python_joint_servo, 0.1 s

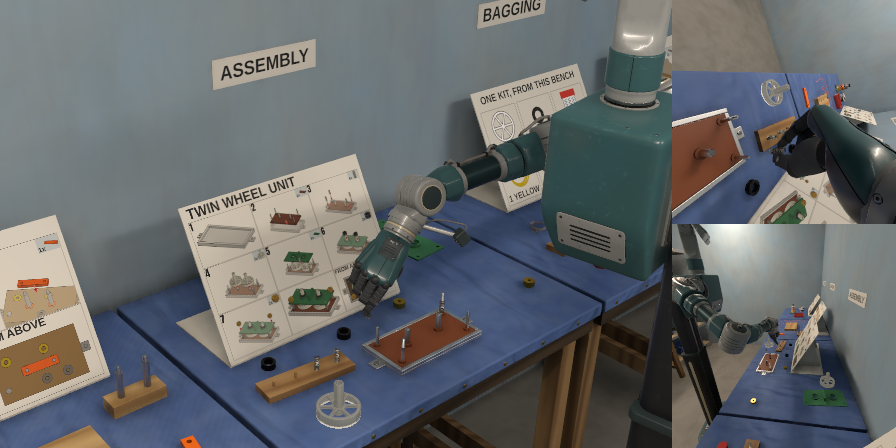R joints 57 33 -86 105 73 -43 -52, 439 81 106, 33 15 -93, -35 94 2, 0, tips 15 37 125, 16 58 126, 7 43 69, -10 41 61, -21 40 55. Torso joints 792. Base. Camera -433 1200 980, 58 -68 -45, -76 -65 1
arm.servo_j([1.003, 0.581, -1.495, 1.836, 1.276, -0.743, -0.901])
arm.gripper.move(0.000)
arm.move_thumb(0.015, 0.037, 0.125)
arm.move_index(0.016, 0.058, 0.126)
arm.move_middle(0.007, 0.043, 0.069)
arm.move_ring(-0.010, 0.041, 0.061)
arm.move_little(-0.021, 0.040, 0.055)
torso.move(0.792)
base.move(0.000, 0.000, 0.000)

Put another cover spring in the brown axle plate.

arm.servo_j([0.976, 0.630, -1.507, 1.842, 1.295, -0.716, -0.956])
arm.move_thumb(0.016, 0.041, 0.123)
arm.move_index(0.017, 0.055, 0.125)
arm.move_middle(0.007, 0.043, 0.068)
base.move(0.000, 0.000, 0.001)
